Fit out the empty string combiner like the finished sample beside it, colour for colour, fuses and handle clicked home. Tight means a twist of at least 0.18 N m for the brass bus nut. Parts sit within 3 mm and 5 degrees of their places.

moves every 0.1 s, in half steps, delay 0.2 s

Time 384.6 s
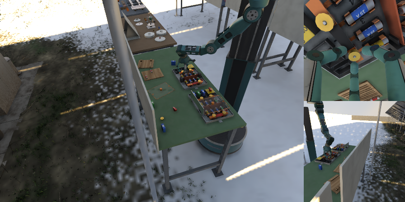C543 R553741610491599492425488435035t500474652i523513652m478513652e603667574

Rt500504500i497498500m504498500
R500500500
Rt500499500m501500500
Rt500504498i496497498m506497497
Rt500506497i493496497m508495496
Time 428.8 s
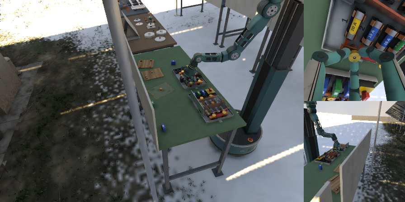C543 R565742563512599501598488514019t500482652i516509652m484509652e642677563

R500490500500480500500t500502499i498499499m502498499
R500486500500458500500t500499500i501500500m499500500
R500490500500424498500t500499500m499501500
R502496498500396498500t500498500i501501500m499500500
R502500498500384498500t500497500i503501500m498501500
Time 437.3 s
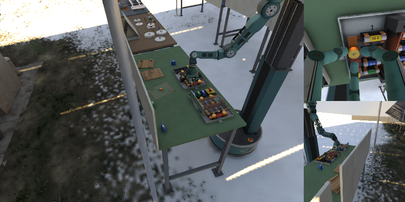C543 R566739563503599512525487596031t500475652i521512652m479512652e635673566

R500500500500384500500t500499500i501501500
R500500500500386498500
R500498500500384498500
R500498500500384498500
R500500500500384500500
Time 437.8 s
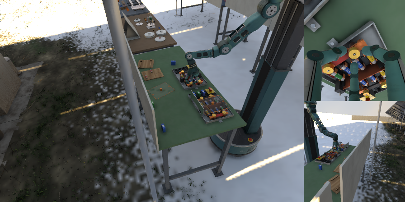C543 R566739563491599509430487571036t500474652i523513652m477513652e624665566

R500500500500386500500
R500500500500386498500
R498498502500386498500
R498500502500384500500
R500502500500384500500
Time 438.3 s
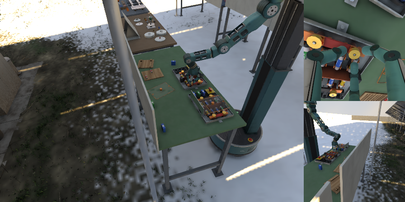C543 R566739563488599497404488476036t500474652i523513652m477513652e619661562

R502500500500384500500
R500500500500384500500
R500502500500384500500
R500504500500386500500
R500508500502384500500
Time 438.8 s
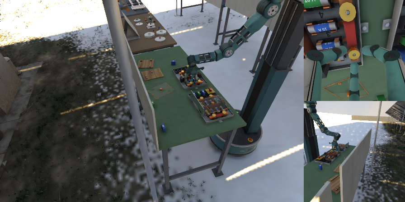C543 R565739563497599488472487405036t500474652i523513652m477513652e626667558

R500508500502392500500
R500506500500432500500
R500502500500472502500
hold
hold
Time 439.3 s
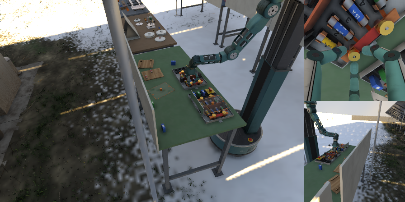C543 R566741563507599490549488414036t500474652i523513652m477513652e636674559

hold
hold
R500502500
hold
R500502500
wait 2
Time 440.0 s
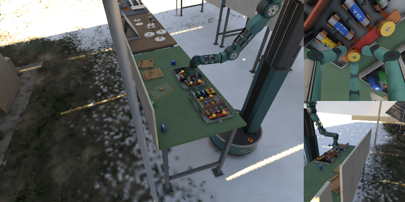C543 R565741563506599490551488415036t500474652i523513652m477513652e636674559

Rt500504500i497498500m504498500
hold
Rt500504500i497498500m504498500
Rt500504500i496498500m504497500
Rt500504500m504498500
Ri496498500
Rt500503498i496498498m505497497
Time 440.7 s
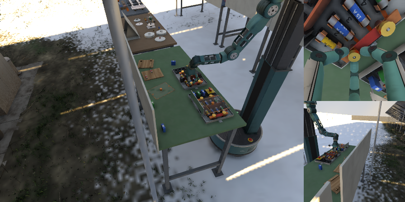C543 R566741563506599490551488415026t500479652i519511652m482511653e637674559

Rt500506497i492496496m509495495
R500500500500526498500i494497497m508495496
R502498500498570498500t500506498i493496497m509495496
R502496500500604500500t500507497i492495496m510494495
R502498500500616500500t500508496m511493494
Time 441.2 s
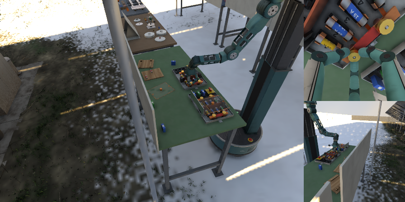C543 R566742563505599489540488409021t500481652i516509651m484510652e636674558

R502498498500618500500t500509496i490494495m513492493
R502496498500620500500t500510495i488493493m514492492
R500496498500620498500t500511495m515491492
R500496500500620498500m515491492
R500496500502618500500
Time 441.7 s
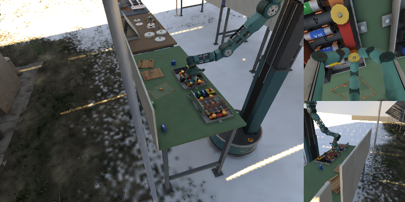C543 R566742563493599490442487420020t500481651i515509651m484509652e625666558

R500496498502618500500
R500496498500618500500
R500496498500618500500
R500496500500620500500
R500496500500620502500
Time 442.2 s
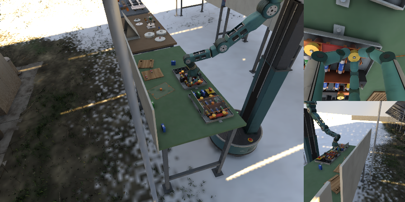C543 R566742563488599502401488512020t500481651i516509651m484509652e617659562

R500496500500618502500
R500496500500618502500
R498496500500620500500
R498496500500620500500
R500496500500618502500
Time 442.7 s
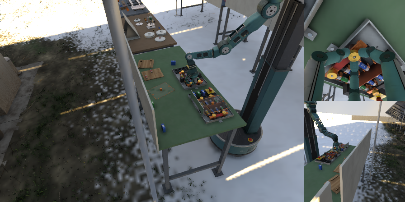C543 R565742563496599512462487592020t500481651i516509651m484509652e624666566

R500496500500618502500
R500496500500620502500
R500496500502620500500
R500496502502618500500
R500496502502618500500i488492493m514491491
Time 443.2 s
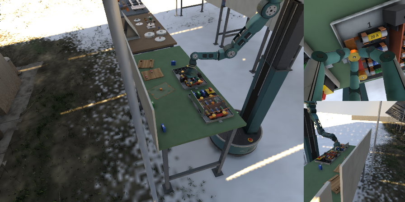C543 R565742563508599509563487577020t500481651i516509651m484509652e636674566

R500496500500594502500i488492494m514490492
R500496500500548502500i488492494m514490492
Rt500509496i491494495m511492493
Rt500507497i493495496m509493495
Ri493495496m509493495
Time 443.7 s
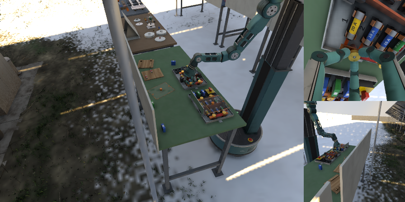C543 R565742563512599501598488515020t500481651i516509651m484509652e642677563

Ri493495496m509493495
Ri492494496m509493495
R500494500i492494496m509493495
Ri492494496m509493495
R500494500t500507497i492494495m509493494
Ri492494495m509493494
Ri491494495m510492494
R500494500500498500500t500506497i493495496m508494495
R500490500500486500500t500502499i498498499m503498499
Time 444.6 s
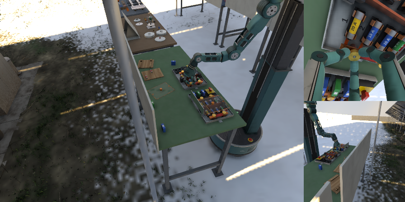C543 R565741563512599502598487515021t500481651i516509652m484509652e641677563

R500484500500466500500t500499500i501500500m499500500
R502488500500432500500t500498500i501501500m499501500
R504498498500402498500t500497500i503502500m496502500
R502502498498386498500t500494501i506504501m494504501
R500502500498382500500t500494501m494503501
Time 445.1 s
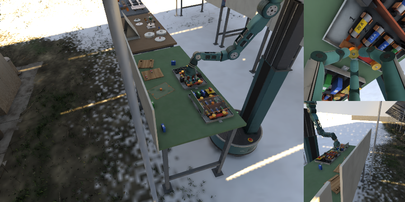C543 R565739563511599506587487547022t500480651i517510651m483510652e641677564

R500502500498382500500
R502500500500382500500
R502500500500384500500i501501500
R502500500498382500500
R500500500498382500500
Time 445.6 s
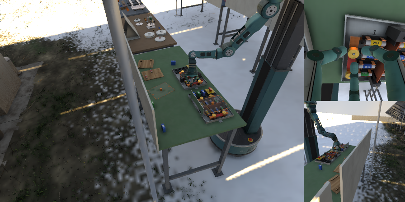C543 R566739563501599513503487599035t500474652i522513652m477513652e632671566

R500500500498384500500
R500500500500384498500
R500500500500382498500
R500498500500382500500
R502498500500384500500
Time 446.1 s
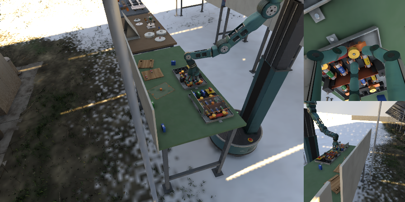C543 R566739563490599507415488551036t500474652i523513652m477513653e621663565

R502500500500384500500
R500500500500382500500
R498500502500382500500
R498500500500384500500
R500504500500382498500
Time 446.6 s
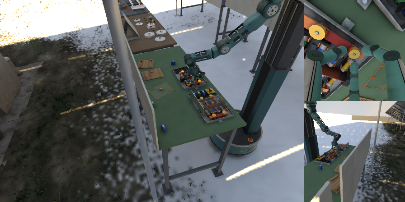C543 R566739563489599494413487452036t500474652i523513652m477513653e619661560

R500504500500382500500
R500506500500384500500
R500508500502392500500
R500506502502430500500
R500502500500472500500
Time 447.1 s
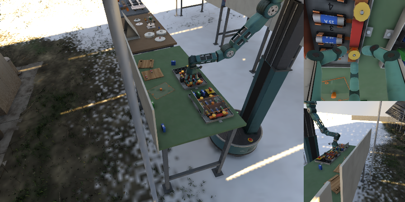C543 R565740563501599487498487401036t500474652i523513652m477513653e628669558

R500500500
hold
hold
hold
R500502500
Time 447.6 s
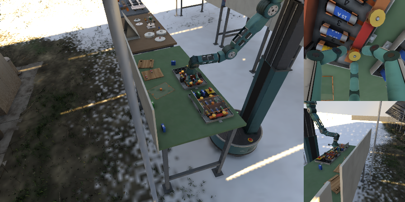C543 R565741563503599488519488403036t500474652i523513652m477513653e632671558

R500504498
hold
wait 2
Rt500504500i496498500m504497500
hold
Rt500504500i496498500m505497500
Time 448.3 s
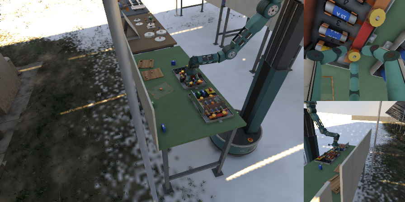C543 R565741563503599488519488403036t500474652i523513652m477513653e632671558

Rt500504500i496498500m504498500
Rt500502500i499499500m501499500
Rt500503499i495497498m505497498
Rt500508497i489494495m511493495
Rt500513495i484491492m517490491
R502498500500526502500t500512495
R502498500500572502500
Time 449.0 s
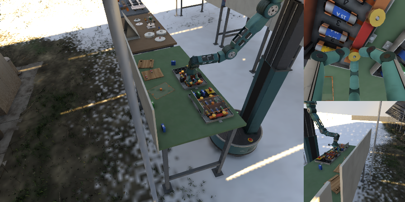C543 R565741563503599488519488403021t500480652i516510652m484509652e632671558

R502498500500606502500
R502498500500618500500
R502498500500620500500
R502498500500622500500
R502498500500620500500
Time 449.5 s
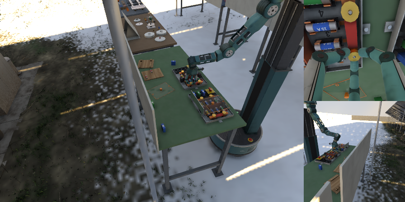C543 R565742563494599489457487411020t500481652i516509651m485509652e626667558

R500496500500620500500
R500496500498620500500
R500498498498622500500
R500498498500622502500
R498498500500622502500
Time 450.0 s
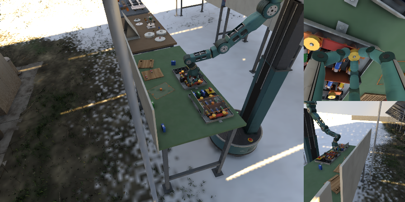C543 R566742563487599500401487496020t500481652i516509652m485509652e618660562

R498498500498622502500
R498498500498620500500
R498498500500620500500
R498498500500620502500
R498496502500622502500
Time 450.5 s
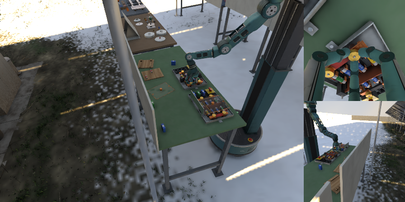C543 R566742563494599511450487586020t500481652i516509652m485509652e624666566

R498496502500620502500
R498498502500620502500
R498498502500620502500
R500498502500620502500
R500498502500618502500
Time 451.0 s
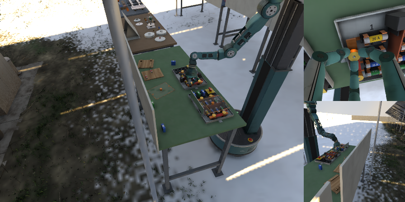C543 R565741563507599511552487584020t500481652i515509652m485509652e636674566

R498496502500596502500
R498496502500552502500
hold
hold
R500492500500484498500t500509496i489493494m512492493
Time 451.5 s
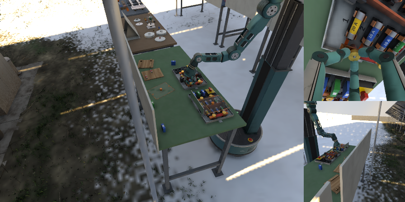C543 R565741563511599502598489515020t500482652i516509652m484509652e642677563

R500486500500462498500t500503499i496497498m505497498
R500486500500428498500t500499500i501500500m499500500
R502494500500400498500m499501500
R504502498500384498500t500496500i504503501m496502501
R504504498500380500500t500497500i504502500m496502500
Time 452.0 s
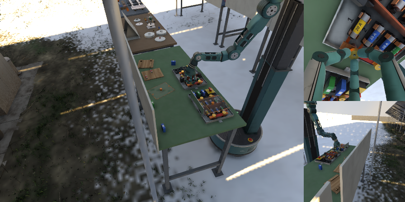C543 R565739563511599505591488539016t500483651i513508651m486508652e641677564

R502502498500380500500t500494500i505503500m494503500
R502502498500380498500t500494501i505503501m494503500
R500498500500382498500i504503501
R502500500498382498500
R500500500498382498500
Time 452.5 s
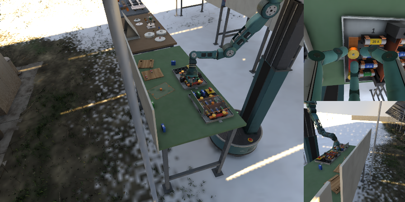C543 R566740563501599513511487598032t500475652i520512652m479512652e632672566

R500500500500382500500
R500498500500382500500
R502500500500382498500
R500498500500382498500
R500500500500382500500
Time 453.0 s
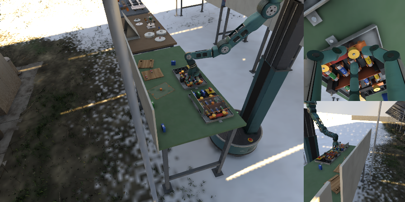C543 R566740563489599507420487558036t500473653i522513652m477513652e621663565

R500502500502382500500
R502504500502382500500
R500506500502382500500
R500508500502388498500
R500506502502428498500
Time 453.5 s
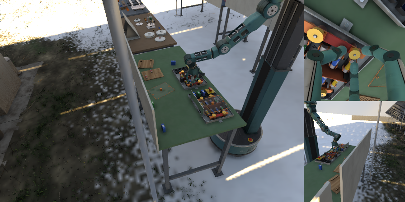C543 R566740563488599495410487459036t500473653i522513652m477513652e620662560

R500502500500472500500
hold
hold
Rt500503500i498499500m502499500
Rt500505500i496498500m504498500
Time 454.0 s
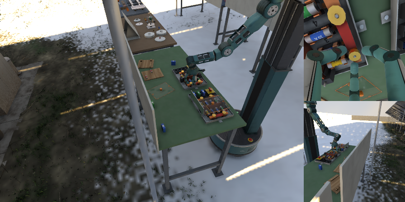C543 R566741563493599490444488418036t500473653i522513652m477513652e624665558

Rt500505500
Rt500505500i496498500m504498500
Rt500504500i496498500m504498500
Rt500502499i499499499m502499499
Rt500505498i493496497m506496497
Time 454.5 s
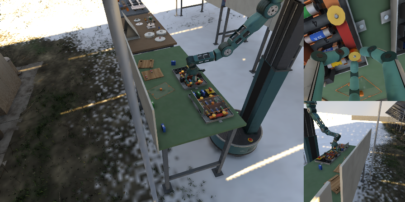C543 R566741563492599490443488418026t500479653i518511652m481511652e624665558

Rt500507497i491495496m508495496
R500500500500508500500i492495497m507496497
R500500500500550500500t500507497i491495496m508495496
R500500498500594500500t500508497i490494495m509495496
R500498498500618500500
R500498498500622500500t500509496i488493494m511494495
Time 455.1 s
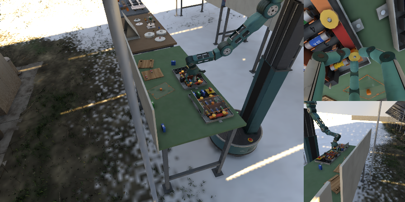C543 R566741563490599492426487433021t500482652i516509652m484509651e622664559

R498498500498624500500t500511495i487492493m513493493
R498498500498624500500t500512494i486492492m514492492
R498498500500624500500
R498500500500622500500m513492493
R498498500500622502500
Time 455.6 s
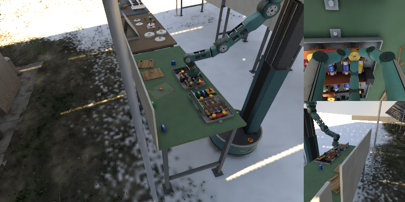C543 R566741563489599505407488535020t500482652i516509652m484509651e618660563

R498498502500624502500
R498498502500624502500
R498498502500622502500
R498498502502622502500
R498498504502624502500
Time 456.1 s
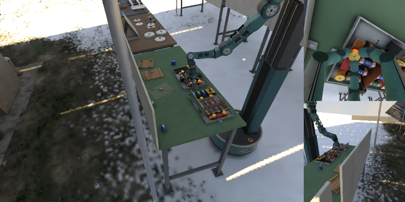C543 R565742562500599513488487599020t500482652i516509651m484509651e627668567

R500498504502624502500
R500498504502622502500
R500498504502620502500
R500498504504614502500
R500498502504576504500
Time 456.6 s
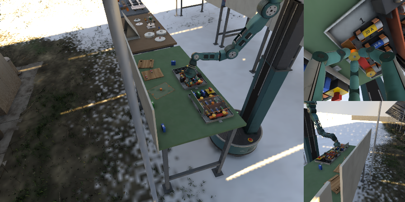C543 R565742563512599506582487555020t500482652i516509651m484509651e638675565

hold
R500498500502506500500t500507497i491494496m509495496
Rt500508497i490494495
R500498502500500500500t500509496i488493494m511493494
Rt500511495i486492493m513492493
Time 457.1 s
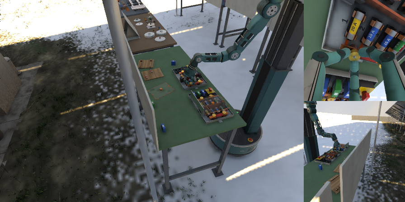C543 R565742563512599502598488514020t500482652i516509652m484509652e642677563

Ri486491492
Rm514491492
Rt500507496i491495495m509494495
hold
R500498502t500507497
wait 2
R500492502500484500500t500504499i495497498m505497498
R500488500500464502500t500501500i499500500m501500500
R502490500498432504500t500500499i501501500m499500500
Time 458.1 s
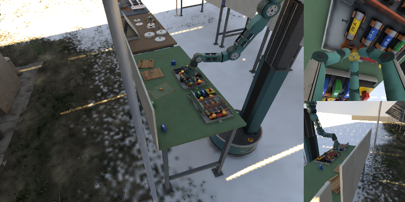C543 R565741563512599502598488514020t500482652i516509651m483510652e642677563

R506498501498402504500t500498499i503502500m498501500
R504502500495386506500t500497499m497502500
R500502500493382505500t500497500i503502500m497502500
R500504502492382503500t500495501i505503501m496502501
R498506502492382501500t500494501i505503501m496502501
